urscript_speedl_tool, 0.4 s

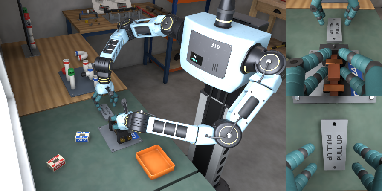R -150 759 990, 0 100 0, -88 0 -48, 60, tips 19 -38 131, 19 38 131, -19 38 131, -19 -38 131. L -72 731 846, -40 57 72, 88 0 48, 9, tips 19 14 130, 19 -12 130, -19 -17 132, -19 17 132. Base. Camera 815, 3 58 82, 100 -5 0

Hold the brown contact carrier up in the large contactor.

speedl(in_tool([0.012, 0.000, -0.039, 0.00, 0.00, 0.00]), a=5) # right
rq_move(117) # right
set_thumb([0.000, 0.000, 0.000]) # right
set_index([0.000, 0.000, 0.000]) # right
set_middle([0.000, 0.000, 0.000]) # right
set_ring([0.000, 0.000, 0.000]) # right
speedl(in_tool([0.052, -0.005, -0.105, 0.00, 0.00, 0.00]), a=5) # left
rq_move(221) # left
set_thumb([0.000, -0.003, 0.000]) # left
set_index([0.000, 0.000, 0.000]) # left
set_middle([0.000, 0.000, 0.000]) # left
set_ring([0.000, 0.000, 0.000]) # left
set_base([0.000, 0.000, 0.000])
